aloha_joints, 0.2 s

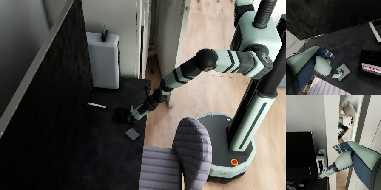R joints 167 44 86 110 76 -14 29, 404 -114 669, 45 66 -60, 88 -44 18, 81, tips 13 -10 103, 18 89 104, 3 90 105, -11 90 102. L joints 117 23 9 89 18 18 26, 614 343 118, 25 -21 -95, -70 -72 -3, 30, tips 12 -10 104, 13 -69 105, 5 -37 62, -9 -34 56. Torso joints 723. Camera 518 1191 1234, 4 -67 -74, -99 -10 3
[2.034, 0.404, 0.151, 1.557, 0.314, 0.306, 0.458, 0.37, 0.012, -0.010, 0.104, 0.013, -0.069, 0.105, 0.005, -0.037, 0.062, -0.009, -0.034, 0.056, 2.918, 0.770, 1.501, 1.917, 1.326, -0.241, 0.502, 1.00, 0.013, -0.010, 0.103, 0.018, 0.089, 0.104, 0.003, 0.090, 0.105, -0.011, 0.090, 0.102, 0.723]

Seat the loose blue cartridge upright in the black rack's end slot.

[1.919, 0.438, 0.193, 1.506, 0.339, 0.397, 0.595, 0.56, 0.013, 0.001, 0.104, 0.013, -0.080, 0.105, 0.005, -0.037, 0.062, -0.009, -0.034, 0.055, 2.918, 0.770, 1.501, 1.917, 1.326, -0.241, 0.503, 1.00, 0.013, -0.010, 0.103, 0.018, 0.089, 0.104, 0.003, 0.090, 0.105, -0.011, 0.090, 0.102, 0.723]
